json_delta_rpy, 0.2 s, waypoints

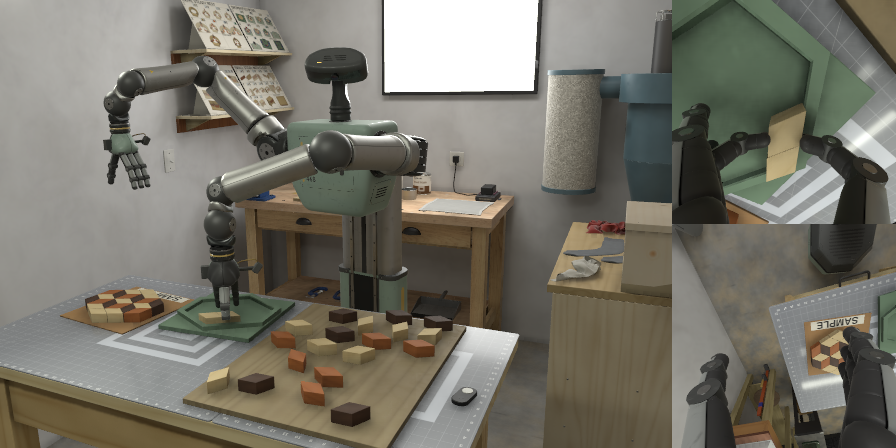R 445 -533 1273, 0 0 -100, 0 100 0, 126, tips 0 -75 145, 23 74 147, 0 74 147, -23 74 147. L 568 1 997, 0 1 -100, 71 70 1, 30, tips 0 26 129, 23 -87 141, 0 -22 130, -23 -85 141. Base. Camera 1565 1071 1570, -79 -57 -23, -58 81 -2

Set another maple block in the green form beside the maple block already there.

{"right": {"rotation": {"roll": -0.1, "pitch": 0.0, "yaw": 0.0}}, "left": {"position": {"x": -0.8, "y": 1.1, "z": 7.1}, "grip": 0.26, "thumb": {"thumb_x": 0.0, "thumb_y": 2.0, "thumb_z": 0.0}, "index": {"index_x": 0.0, "index_y": 0.0, "index_z": 0.1}, "middle": {"middle_x": 0.0, "middle_y": -0.8, "middle_z": -0.1}, "ring": {"ring_x": 0.0, "ring_y": -1.1, "ring_z": 0.1}}, "base": {"forward": 0.0, "left": -0.1, "turn_left": 0.0}}
